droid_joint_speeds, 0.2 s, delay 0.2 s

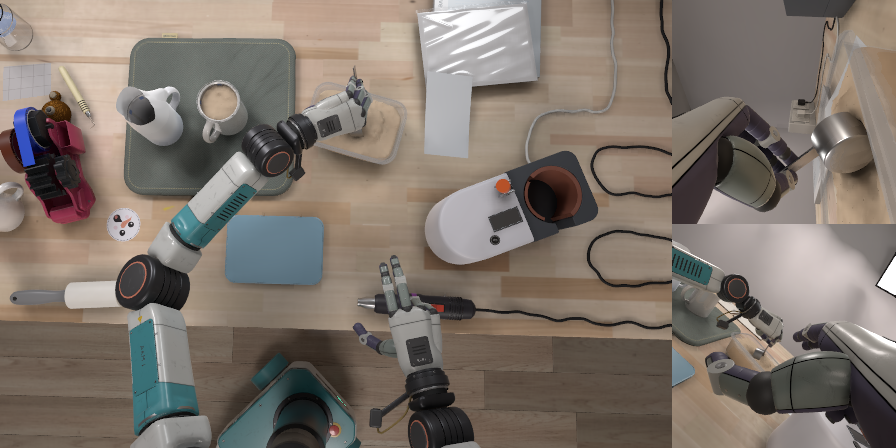R joints 140 5 -137 121 164 31 -25, 448 169 1086, 26 42 -87, 46 74 50, 85, tips 82 26 99, 24 124 108, 4 129 114, -8 29 64, -16 31 56. L joints 32 57 -15 80 83 -25 -72, 676 489 1004, 76 32 -57, -59 69 -41, 0, tips 12 -40 121, 23 -52 120, 4 -53 123, -12 -54 121, -28 -50 106. Torso joints 397. Camera 407 262 1957, 7 8 -99, 73 -69 0

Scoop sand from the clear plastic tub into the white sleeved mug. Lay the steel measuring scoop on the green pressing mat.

[0.00, 0.00, 0.00, 0.00, 0.00, 0.00, 0.00, 0.08, 0.000, 0.000, 0.000, 0.000, 0.000, 0.000, 0.000, 0.000, 0.000, 0.000, 0.000, 0.000, 0.000, 0.000, 0.000, -0.15, -0.21, 0.41, 0.03, 0.47, 0.01, -0.49, 1.00, 0.006, -0.004, 0.001, -0.001, 0.011, -0.003, 0.000, 0.000, 0.000, -0.002, -0.009, 0.003, 0.000, 0.000, 0.000, 0.000]
